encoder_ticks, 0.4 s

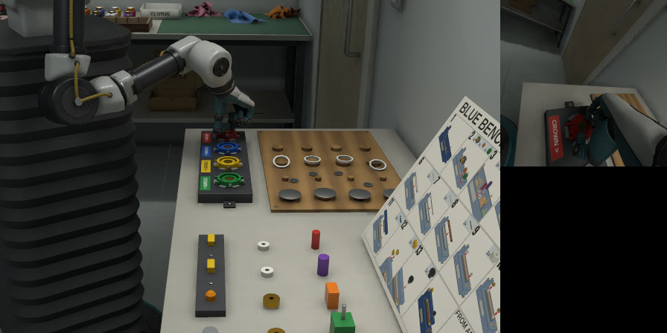R joints -18 14 126 24 -74 -11, 327 -225 26, -6 5 -100, 93 35 -4, 13, tips 17 27 107, 17 66 108, 6 43 68, -10 41 61, -22 40 55. Torso joints 457. Base. Camera -411 -1452 551, 50 77 -39, 84 -54 2
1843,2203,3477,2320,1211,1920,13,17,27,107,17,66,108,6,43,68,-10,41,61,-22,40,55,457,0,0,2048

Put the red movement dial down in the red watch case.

1804,2229,3479,2350,1303,1924,0,17,29,106,17,63,107,6,43,69,-11,42,61,-21,40,55,457,0,0,2048
